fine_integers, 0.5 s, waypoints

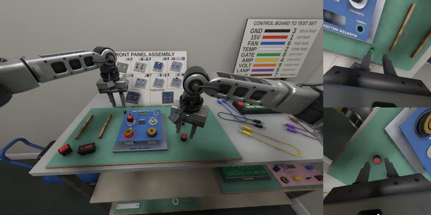R 393 -104 52, 0 0 -100, 49 87 0, 42. L 554 181 80, 0 0 -100, -9 100 0, 32. Base. Camera 127 -4 375, 80 -4 -60, -4 -100 0
39349,-10440,5246,7999,30361,-35,4182,55390,18078,7998,1441,-31361,-20,3191,0,0,0

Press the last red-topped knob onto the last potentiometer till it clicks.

39341,-10434,2746,8036,30346,11,4182,55381,18078,8003,1442,-31361,-20,3191,-4,0,0
